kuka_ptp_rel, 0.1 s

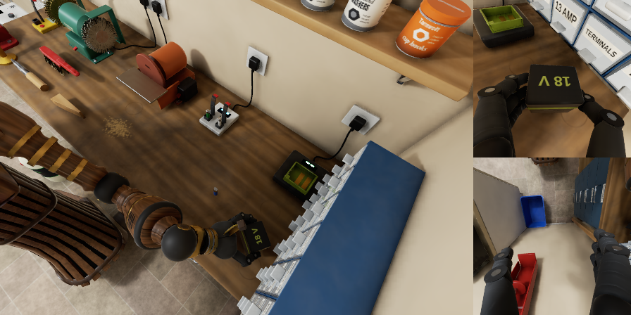R joints 111 -22 6 9 -115 -65, 666 31 360, 0 0 -100, 0 100 0, 126, tips 0 -75 145, 23 74 147, 0 74 147, -23 74 147. L joints 38 13 84 -22 -83 135, 736 473 81, 51 58 -64, 79 -60 8, 69, tips 0 44 145, 23 -42 147, 0 -42 147, -23 -42 147. Torso joints 719. Camera 731 338 751, -25 41 -88, 78 62 7

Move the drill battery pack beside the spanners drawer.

R: PTP_REL {A1 -0.44, A2 -0.05, A3 0.82, A4 -0.14, A5 -0.41, A6 0.10}
L: PTP_REL {A1 -1.49, A2 3.49, A3 1.72, A4 5.80, A5 0.96, A6 -2.08}
L: GRIP(54.2)
